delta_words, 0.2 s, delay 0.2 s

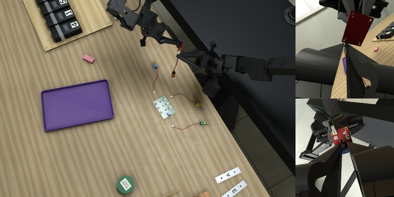R 111 657 420, 88 42 -22, -15 69 71, 9. L 123 685 381, -99 -17 2, -11 75 66, 5. Camera 1661, 3 94 34, 100 -4 0

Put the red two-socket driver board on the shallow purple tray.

R right 1 up 3 near 2 cw 1 tipright 1 close 9 L right 1 up 3 near 1 tipleft 1 close 5
